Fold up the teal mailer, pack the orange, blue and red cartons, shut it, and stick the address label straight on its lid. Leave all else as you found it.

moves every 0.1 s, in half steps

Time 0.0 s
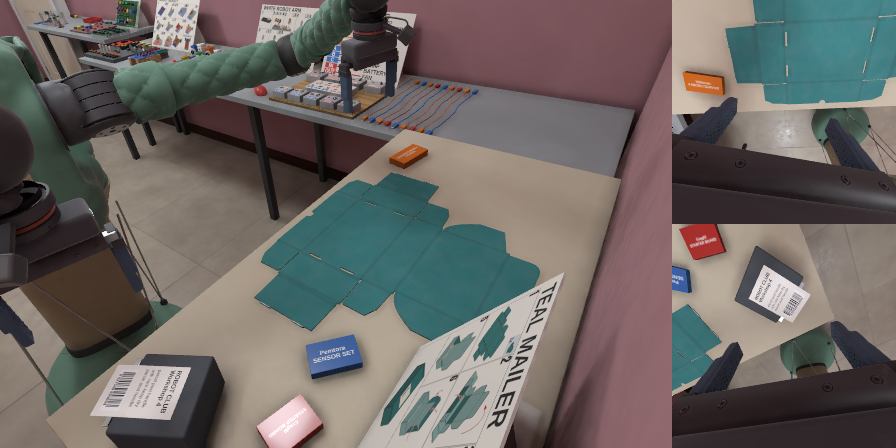C539 R418589325500600500422500438110e306551270 L512582455500600500422500438110e460580557

R497498501 L497496501
B497504503
B491512509
R498494506 L498498506 B483522516
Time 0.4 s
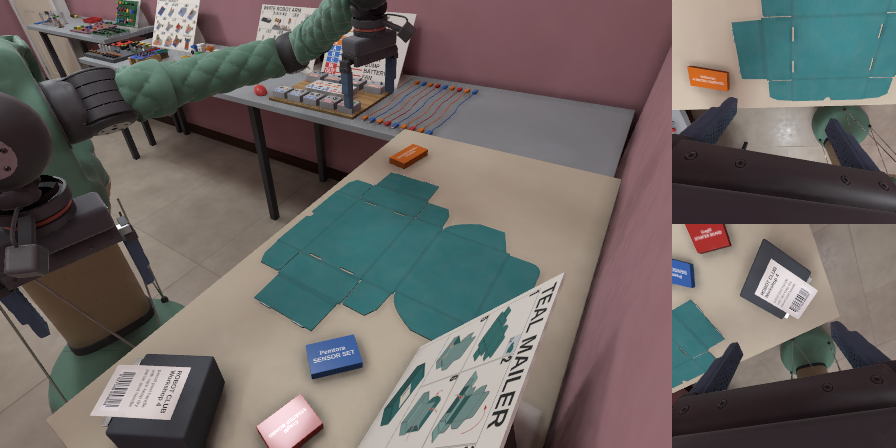C539 R422590331500600501423500436110e309551273 L513581463500600501423500436110e459580562

B476531522
B473536526
B473536526
B476532523
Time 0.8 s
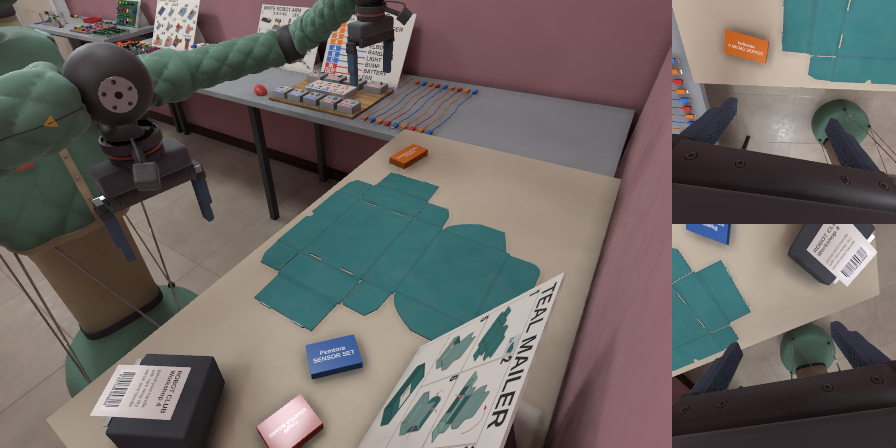C539 R435589362500600499428499431110e326550293 L516582500499600500428499431110e455581592

B483523517
B491512510
hold
hold
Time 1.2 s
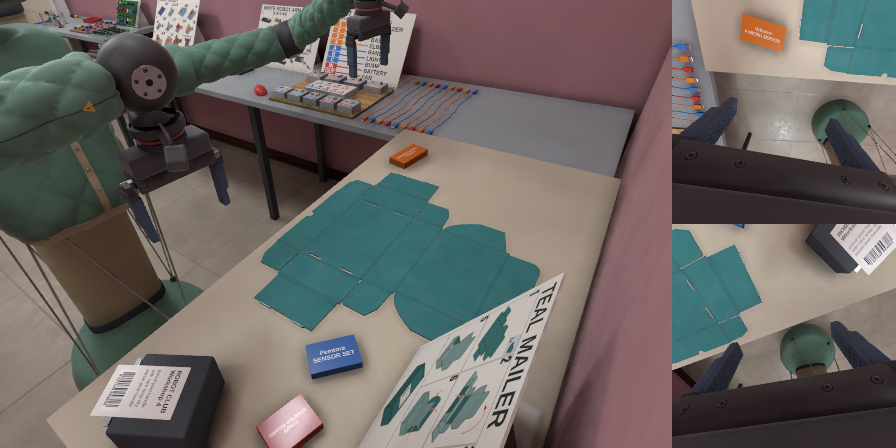C539 R438589368500600500430500429110e332551300 L516581508500600500430500429110e453580603

hold
hold
hold
hold
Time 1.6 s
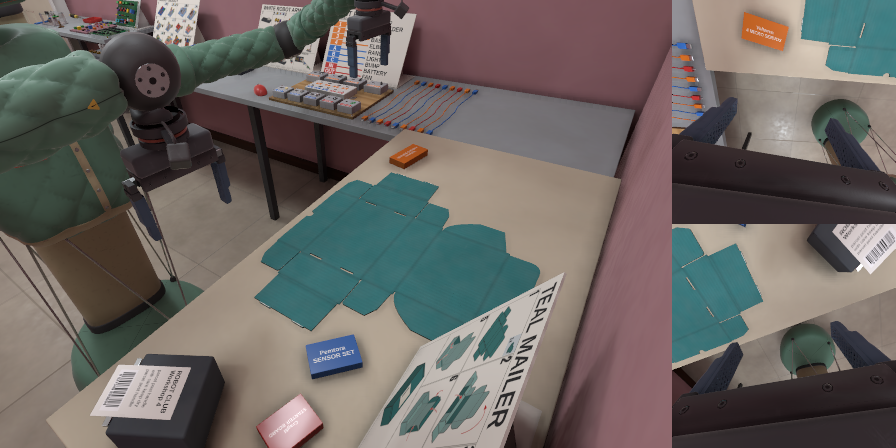C539 R438589370500600500430500429110e333551301 L516582510499600500430500429110e452580604

hold
R496498499 L496496499
hold
hold
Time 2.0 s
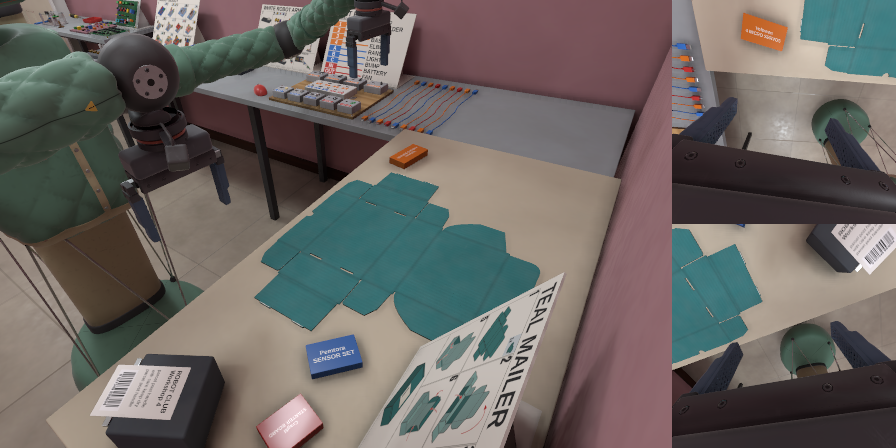C539 R438589369500600500430500429110e333551301 L516582509500600500430500429110e452580604

R497496501
L499496502
L500496500498500499500
L500496500499500497500
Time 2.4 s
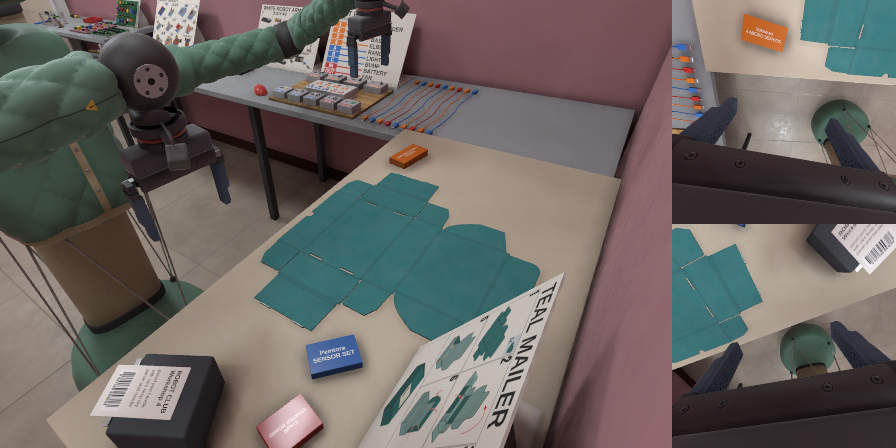C539 R438589369500600500430500429110e333551301 L516582510500600499430499429110e452580604

L499494502
L501494503499502497500
L501496503
L503496503498500499500
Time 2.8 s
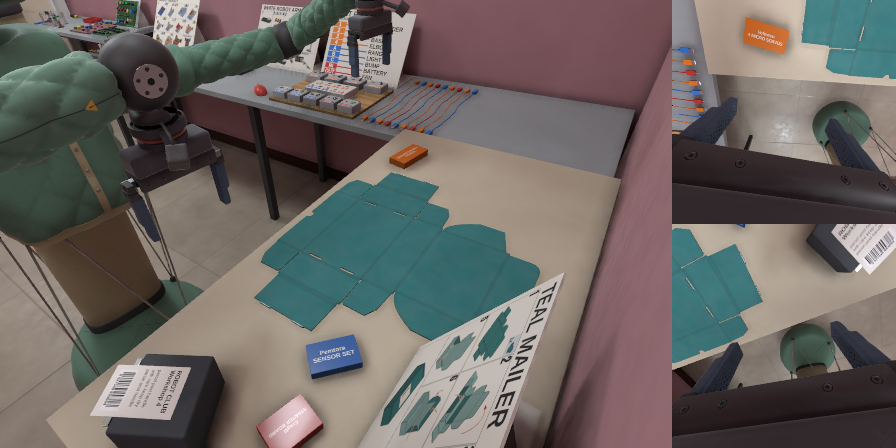C539 R438589369500600500430500429110e333551301 L517582510501600499429500430110e452581604

L504496501497500497500
Re510506503 L503496503e503508497
L503496503497502497500
L505496504497502497500
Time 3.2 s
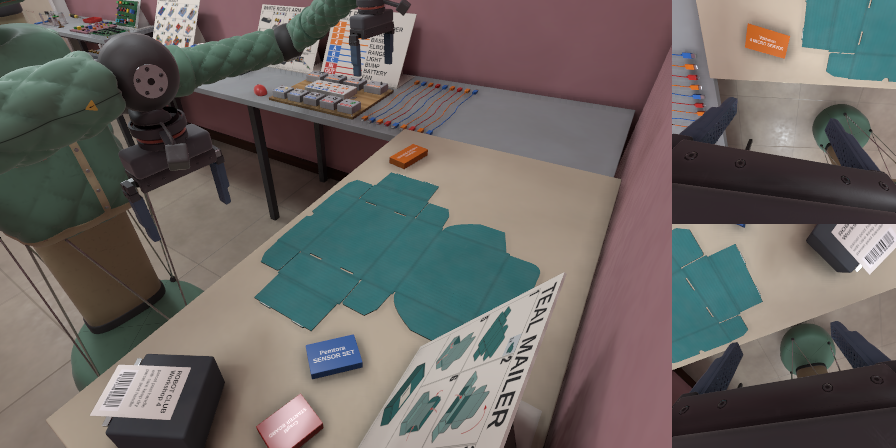C539 R438589369500600500430500429110e333551301 L519581511503600496428500430110e451583604

L505496504497502497500
L505496504497502497500
L507496504497502495500e504506495
L510496503497502495500e507508492
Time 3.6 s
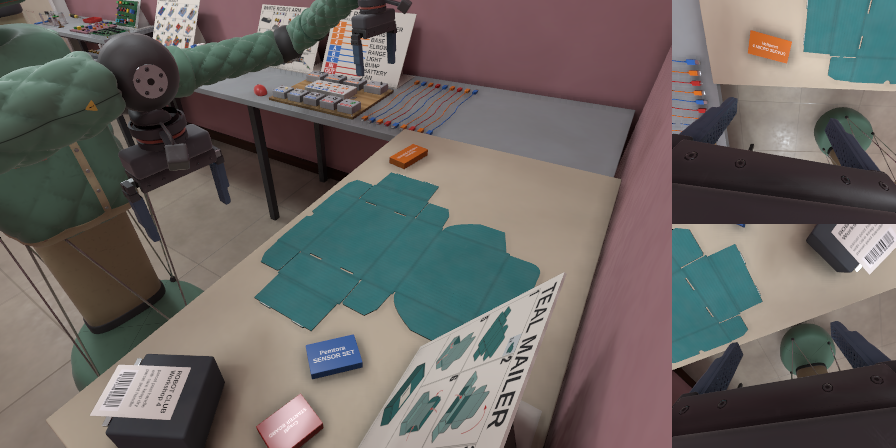C539 R438589369500600500430500429110e333551301 L521582512506600494427500431110e451584605

L508496502497502497500e503510497
L507498504497502497500e504508495
L509498505496502494500
L510496501496502494500
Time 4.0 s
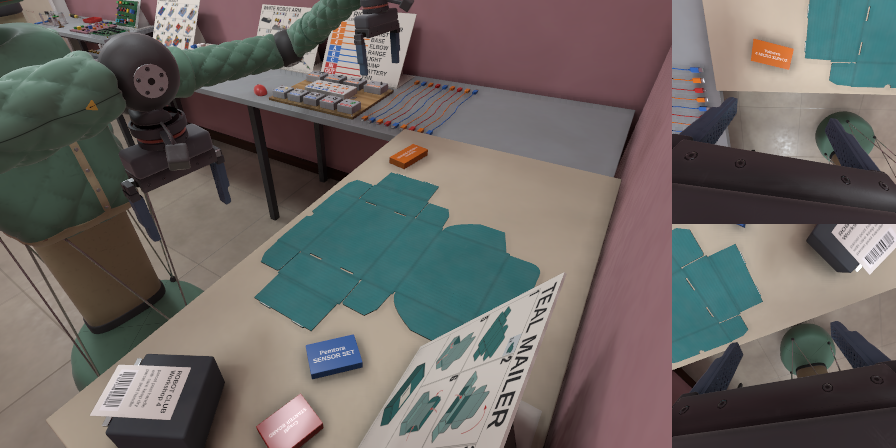C539 R438589369500600500430500429110e333551301 L524582513509599491426501432110e451587605

L510496501497502495500
L510496501496502494500e507512492
L510498501496504494500
L512498502496504494500
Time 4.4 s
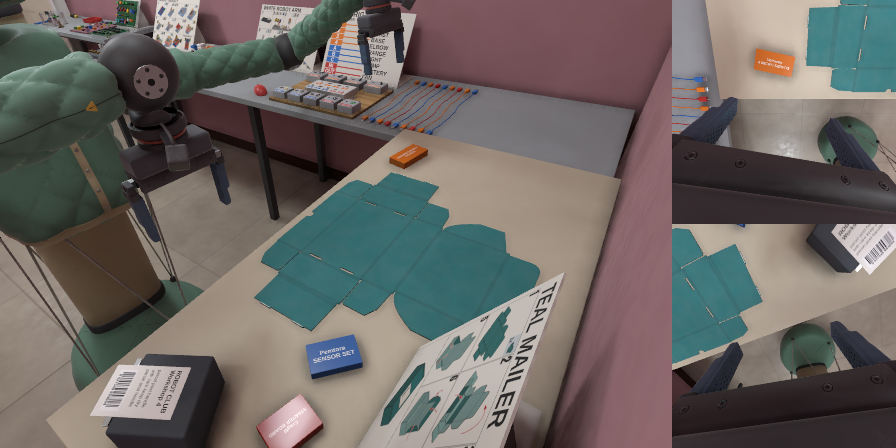C539 R438589369500600500430500429110e333551301 L527582513513598488425502434110e451590604

L511498499496504494500e504508495
L511498499496504494500e507512492
L513496498496504494500e507512492
L514498496496504494500e507510492
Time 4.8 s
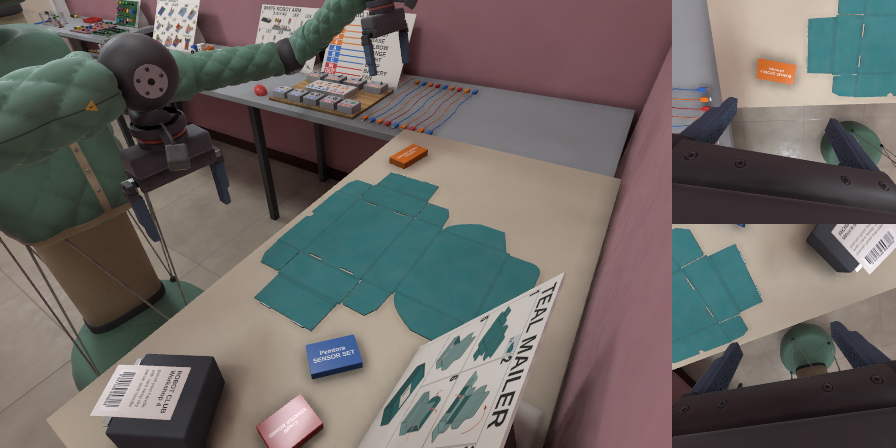C539 R438589369500600500430500429110e333551301 L530582513516597484423502436110e451593603

L514496496496504492500e507510492
L514498496496504492500e508514490
L515496494494504492500e508510490
L513496492494504492500e508510490
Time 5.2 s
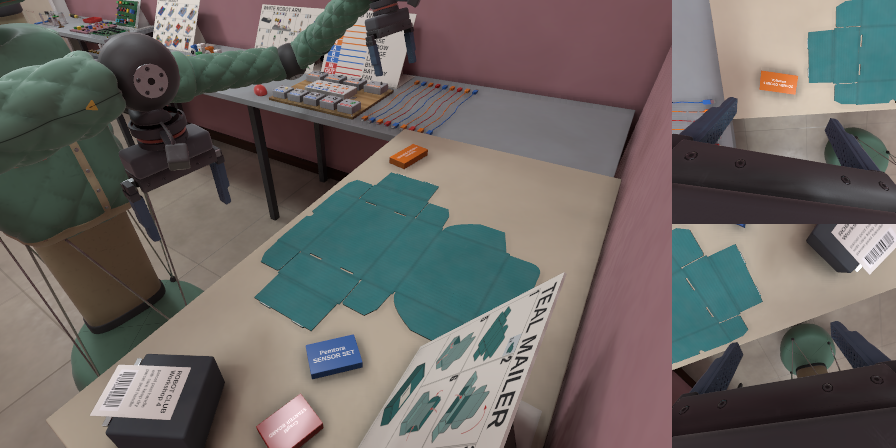C539 R438589369500600500430500429110e333551301 L534582511521596480421505439110e452597602

L514498490496506492500e511512487
L514496488496506492500e510506489
L517494487496506492500e510506489
L515494486496506492500e511510487
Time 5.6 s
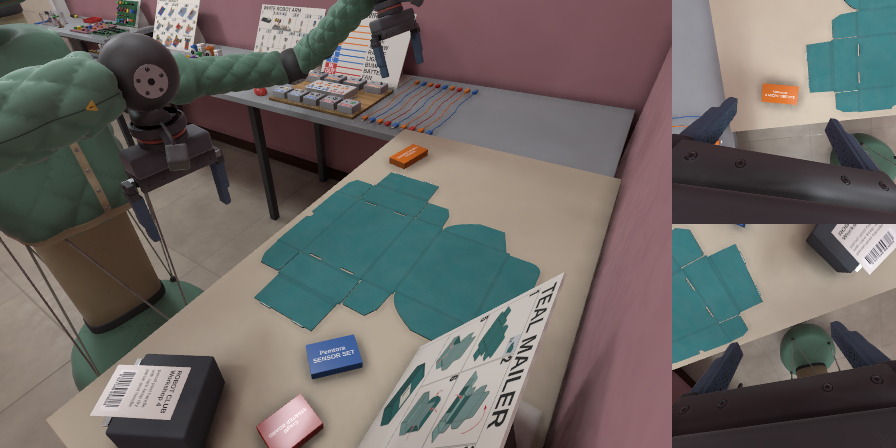C539 R438589369500600500430500429110e333551301 L538582509525594477419507442110e454601599

L515492486495508490500e511512485
L516492484497508491500e511510485
L516492482497506491500e514508482
L515490480497506491500e514506482
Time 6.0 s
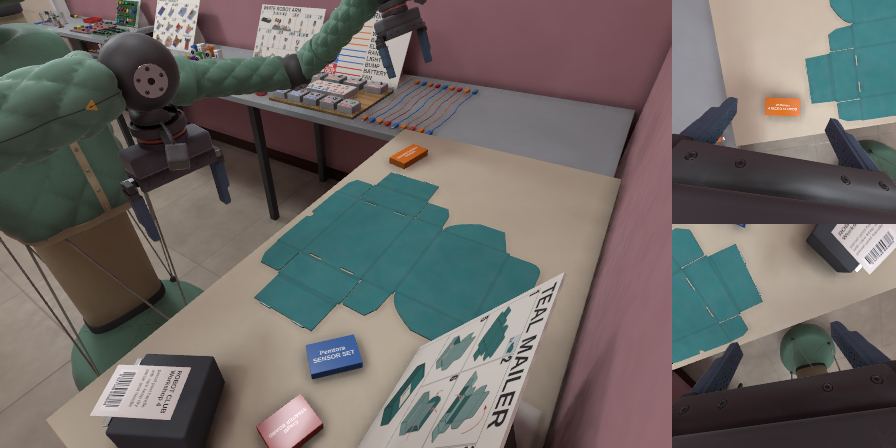C539 R438589369500600500430500429110e333551301 L543581505530591473416511446110e457604595

L516490478497508491500e514506482
L516488476497508491500e514506482
L514488475497508491500e514506482
L515484473497508491500e518506476
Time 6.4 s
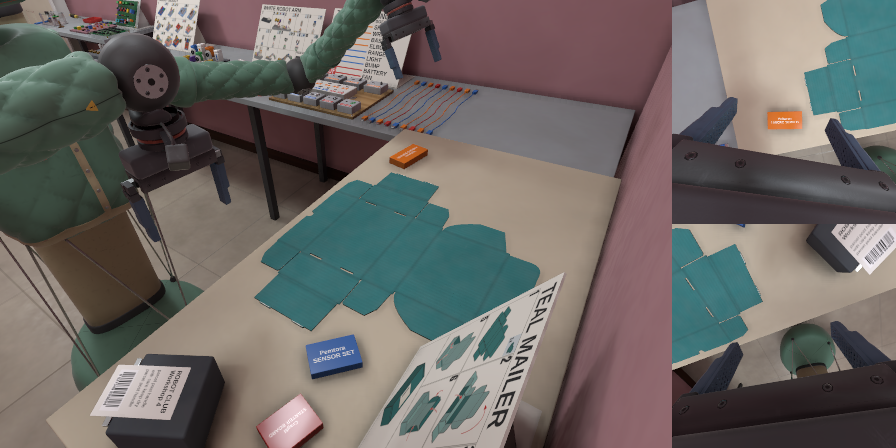C539 R438589369500600500430500429110e333551301 L547580499534589469414516452110e460607591

L515482473497508489500e518504476
L514482471497508489500e515504480
L512480470497508489500e516504478
L512478468497508489500e519502473
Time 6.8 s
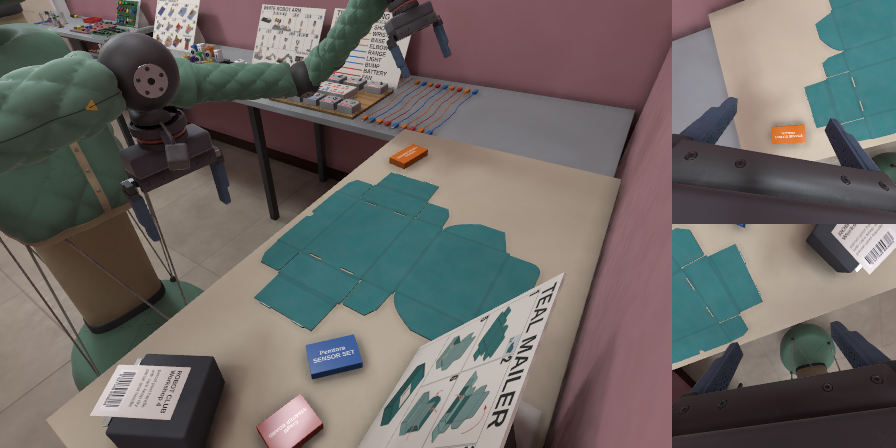C539 R438589369500600500430500429110e333551301 L551576493539585465413522457110e463608586

L512478468497508489500e519502473
L512476468497508489500e520502471
L510472468498508487500e520500471
L509470467500508487500e521500469
